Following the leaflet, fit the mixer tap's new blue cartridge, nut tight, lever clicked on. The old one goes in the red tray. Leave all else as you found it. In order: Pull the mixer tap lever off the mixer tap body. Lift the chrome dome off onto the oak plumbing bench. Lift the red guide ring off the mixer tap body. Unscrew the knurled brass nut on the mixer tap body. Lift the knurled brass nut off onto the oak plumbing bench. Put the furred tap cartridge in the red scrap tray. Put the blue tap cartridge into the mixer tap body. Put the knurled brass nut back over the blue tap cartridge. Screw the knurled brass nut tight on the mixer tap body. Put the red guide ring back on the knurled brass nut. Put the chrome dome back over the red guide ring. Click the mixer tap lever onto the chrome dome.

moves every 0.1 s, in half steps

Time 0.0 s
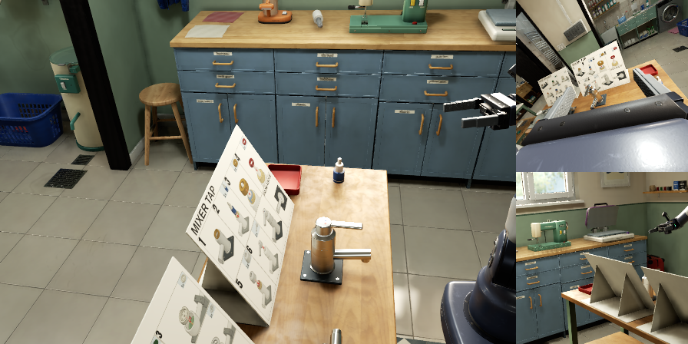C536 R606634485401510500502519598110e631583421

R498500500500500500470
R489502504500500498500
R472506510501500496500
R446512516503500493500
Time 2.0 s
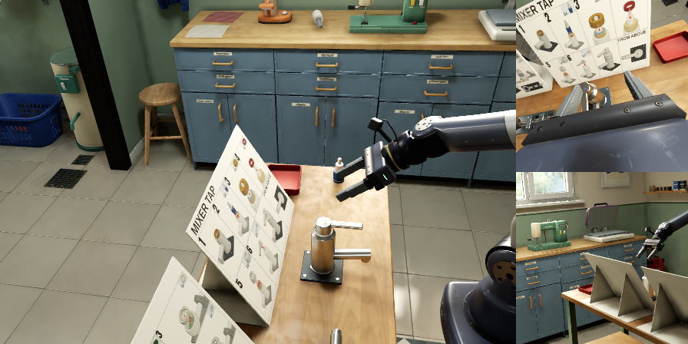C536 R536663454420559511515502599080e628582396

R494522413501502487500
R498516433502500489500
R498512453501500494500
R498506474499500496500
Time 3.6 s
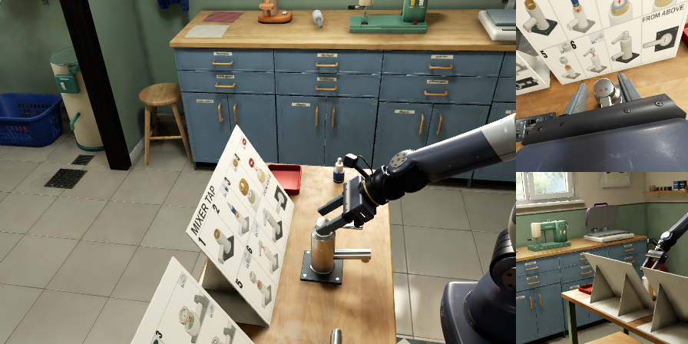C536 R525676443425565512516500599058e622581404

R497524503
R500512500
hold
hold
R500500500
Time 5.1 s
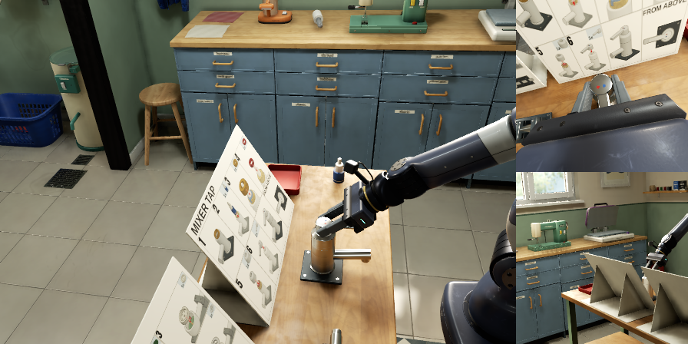C536 R525680443425564513516500599037e620581406

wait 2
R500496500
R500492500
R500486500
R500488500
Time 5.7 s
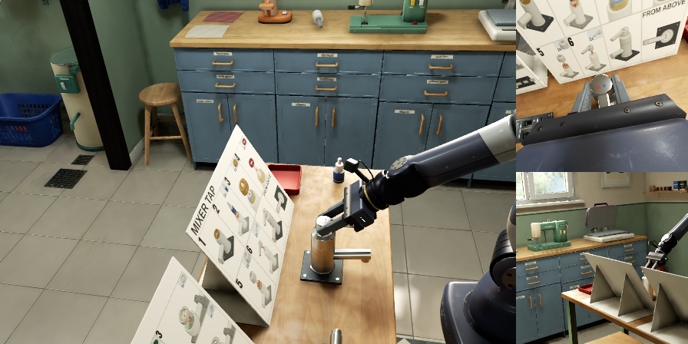C536 R525679443425564513516500599037e621581405

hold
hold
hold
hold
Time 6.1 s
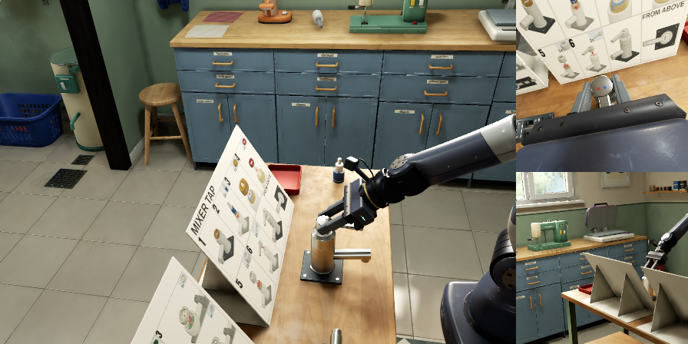C536 R525678443424564513516500599038e621581404

R500490500
R500478500
R500460502
R501452506
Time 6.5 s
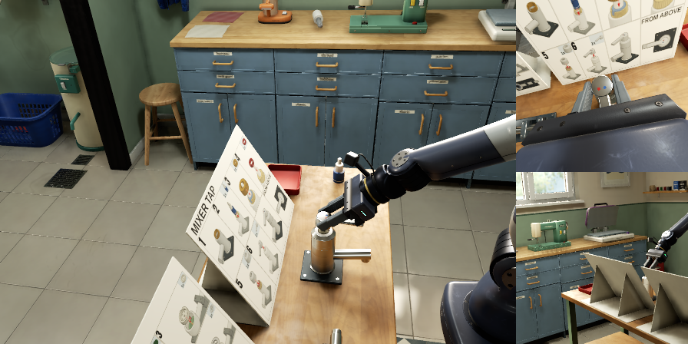C536 R525675443424564513516500599037e625581402

R501456522
R497470542
R489494566
R487514585
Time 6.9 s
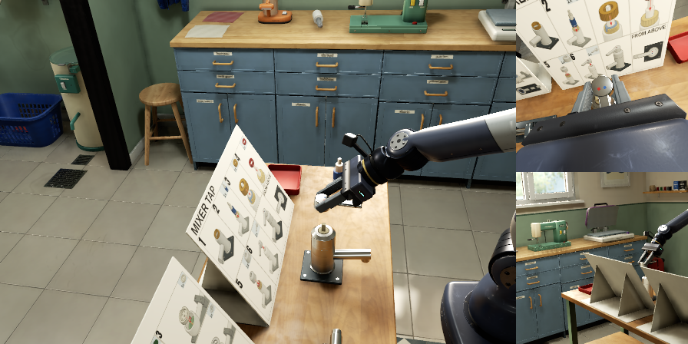C536 R524667449424564512516500599037e624581403

R488538586
R490556578
R491574565
R492584551
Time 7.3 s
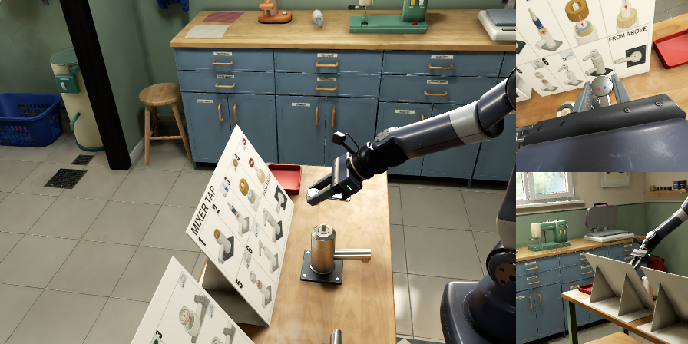C536 R521679468424564512516500599037e609583418

R495592536
R498592527502500502500
R499590516
R500586508
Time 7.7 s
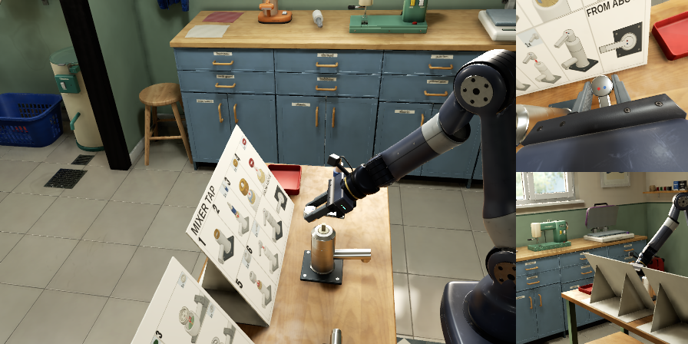C536 R520699474424564512516500599037e596590434

R500568502
R502548500
R502528498
R502516498
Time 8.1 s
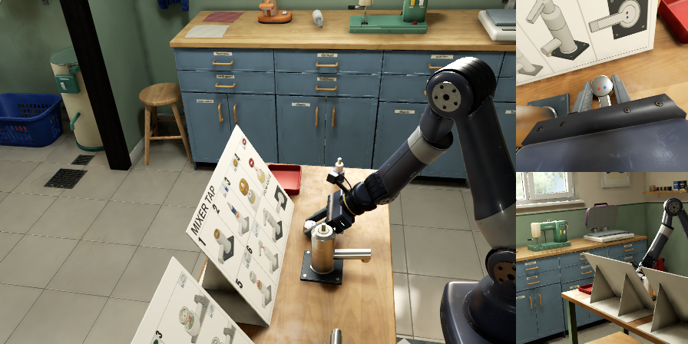C536 R520711475425564512516500599037e589596442

R500508498500500500500
hold
hold
R500504498
R500502498500500500513
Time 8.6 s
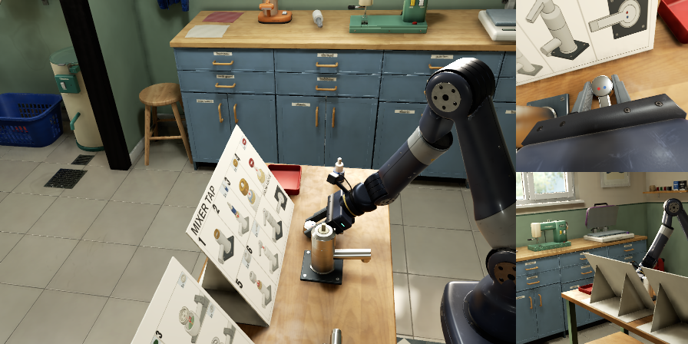C536 R520711475424564513516499599037e589596442

R500500498
hold
hold
hold
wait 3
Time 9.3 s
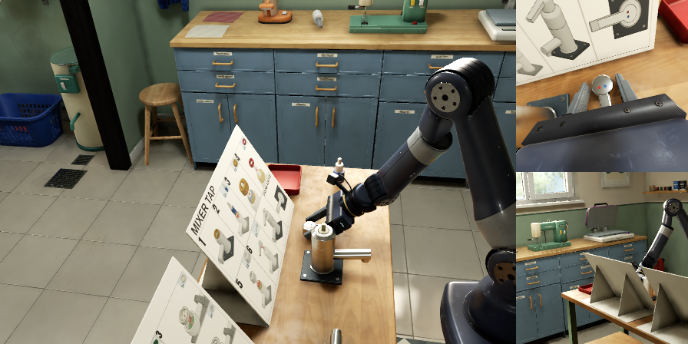C536 R520711474424564513516499599050e588596442

R502498500
hold
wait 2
R500482500
R502458498500500498527
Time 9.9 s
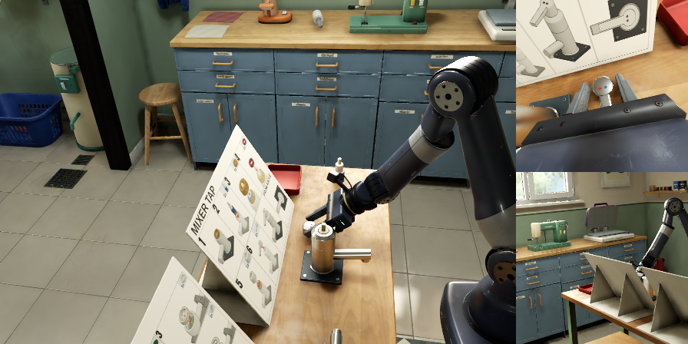C536 R520708474424564513516499599050e589595441

R503430493
R501408487
R503398477498500500500
R507400464498502500500
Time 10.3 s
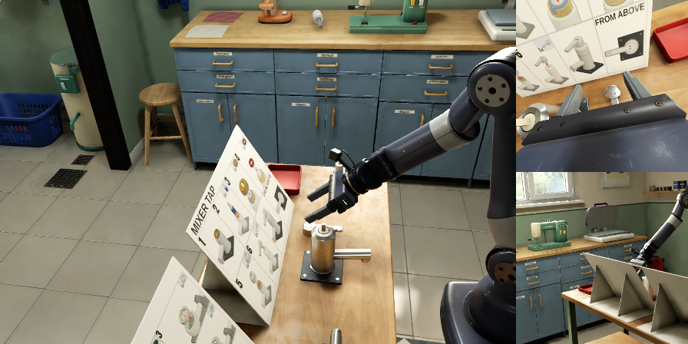C536 R521688471424564513516500599077e601587427

R508406451
R510410441500502500500
R511430426500502500500
R512450414500504500500
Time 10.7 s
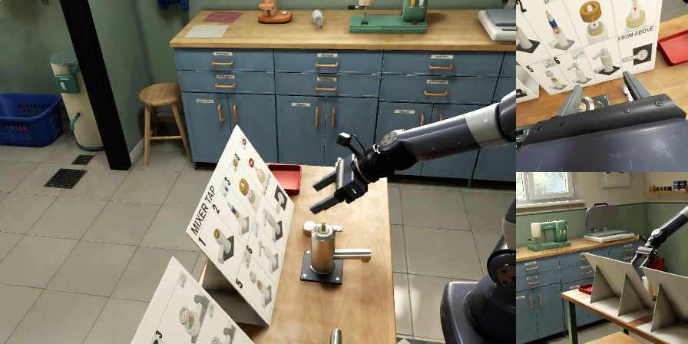C536 R523672459424564514518499598077e617581408

R513478415
R509500428498502502500
R504524450
R501540475
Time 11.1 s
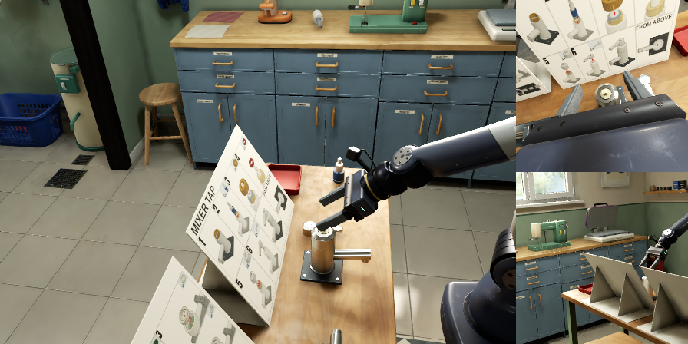C536 R525671444424563516520500598077e626581401

R500546492
R500544498500500502500
R498546502
R499544504
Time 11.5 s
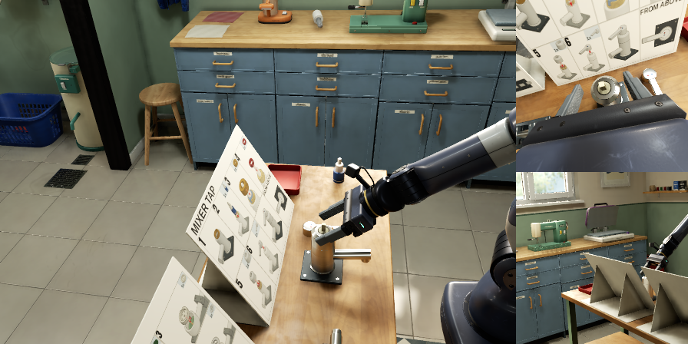C536 R525683443424563516520500598077e618581406

R501540504
R500528502
R500516502
hold
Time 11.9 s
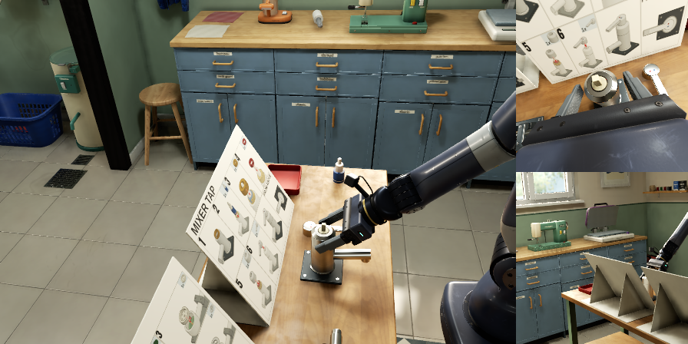C536 R525689443424563515520500598077e612582410

hold
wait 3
R500500500
R500502498
hold
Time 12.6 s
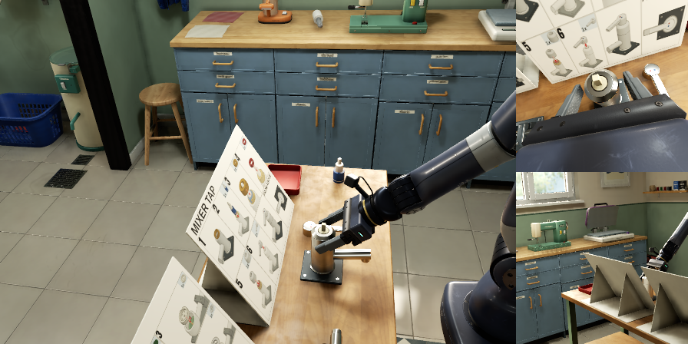C536 R525689443424563515520500598077e611582410

hold
R500498500500502502500
hold
R500500500500500500500
